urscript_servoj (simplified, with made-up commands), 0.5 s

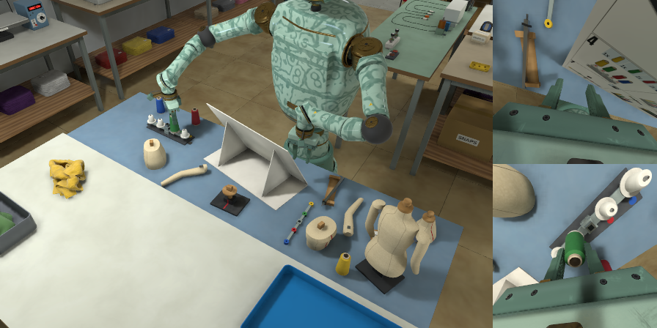R joints 52 59 -65 78 96 -86 -119, 469 -443 101, -1 0 -100, -33 -94 1, 35. L joints 74 46 -110 135 80 -92 143, 274 172 137, 0 1 -100, 34 -94 0, 44. Torso joints 338. Base. Camera 1227 891 1135, -51 -56 -66, -74 68 0
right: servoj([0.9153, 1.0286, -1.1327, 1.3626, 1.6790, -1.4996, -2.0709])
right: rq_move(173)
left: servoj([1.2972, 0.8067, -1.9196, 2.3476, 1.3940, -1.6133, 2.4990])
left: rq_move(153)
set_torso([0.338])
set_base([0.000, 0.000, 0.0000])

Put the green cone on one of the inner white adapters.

right: servoj([0.9077, 1.0215, -1.1323, 1.3497, 1.6694, -1.4866, -2.0818])
right: rq_move(196)
left: servoj([1.2975, 0.8057, -1.9193, 2.3465, 1.3954, -1.6135, 2.4989])
set_base([0.000, 0.000, -0.0002])
